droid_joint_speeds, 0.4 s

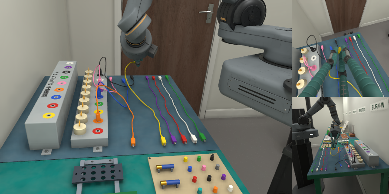R joints -17 -48 43 124 -86 66 -70, 526 182 133, 63 -49 -60, -20 -86 48, 14. Torso joints 767. Base. Camera -219 686 415, 72 -54 -44, -57 -82 6

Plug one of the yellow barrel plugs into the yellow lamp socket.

[-0.20, 0.01, -0.11, -0.38, 0.65, 0.15, 0.71, 1.00, 0.000, 0.000, 0.000, 0.000]
